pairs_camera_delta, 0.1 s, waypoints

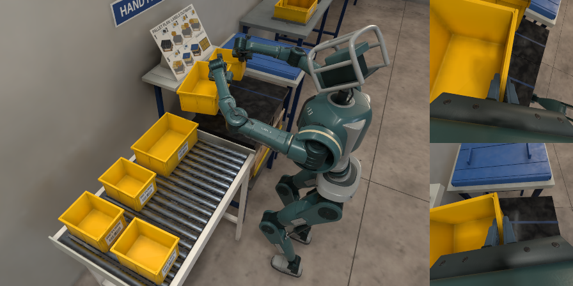R 174 -489 1734, 21 9 97, 96 19 -23, 9. L 45 -302 1510, 18 18 97, 96 20 -21, 9. Base. Camera 1923, 1 -70 -71

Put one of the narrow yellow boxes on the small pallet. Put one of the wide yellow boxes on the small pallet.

R: position x=+1 y=-3 z=+0 rotation rx=+0.3 ry=+0.1 rz=+0.8 grip=-8 | L: position x=+1 y=-5 z=+1 rotation rx=+0.0 ry=-0.5 rz=+1.5 grip=-9 | base forward=+0 left=+0 turn_left=+0.0
